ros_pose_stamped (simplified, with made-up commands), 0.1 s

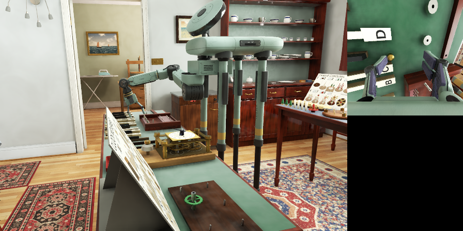R 515 -405 34, -33 0 -94, -94 0 33, 85. Base. Camera 694 1397 415, -24 -95 -22, -97 25 -2
pose: {position: {x: 0.5153, y: -0.4051, z: 0.0342}, orientation: {x: 0.696, y: -0.698, z: -0.121, w: 0.119}}
gripper: {position: 0.0851}
base: {forward: 0.0000, left: 0.0000, turn_left: 0.000}

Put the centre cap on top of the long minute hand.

pose: {position: {x: 0.5204, y: -0.4053, z: 0.0455}, orientation: {x: 0.698, y: -0.699, z: -0.112, w: 0.111}}
base: {forward: 0.0000, left: 0.0001, turn_left: 0.000}
